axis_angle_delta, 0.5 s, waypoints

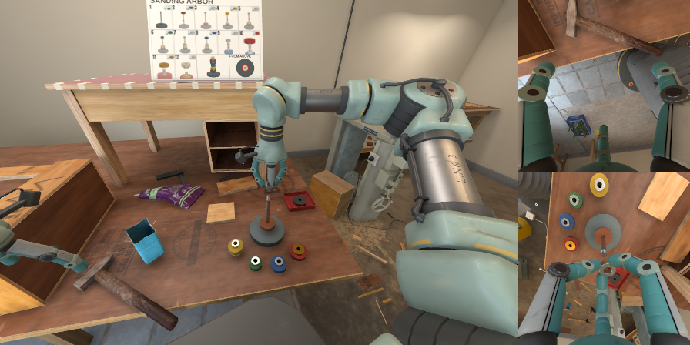R 471 -243 985, 1 0 -100, 92 -40 1, 18, tips 0 -13 143, 18 6 145, -18 7 145. L 398 269 986, 0 0 -100, 0 -100 0, 142, tips 0 82 147, 71 -41 147, -71 -41 147. Base. Head -25 33. Camera 106 -38 1301, 76 -35 -55, -42 -91 0

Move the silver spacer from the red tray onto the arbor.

right position: -0.7 0.2 -9.2; rotation: -0.32 -0.95 -0.02 16.3; gripper: 0.3; thumb: 0.0 0.0 -0.1; index: -1.0 -0.1 -0.4; middle: 1.1 -0.1 -0.4
left position: 0.0 0.0 0.0
base: 0.0 0.0 0.0
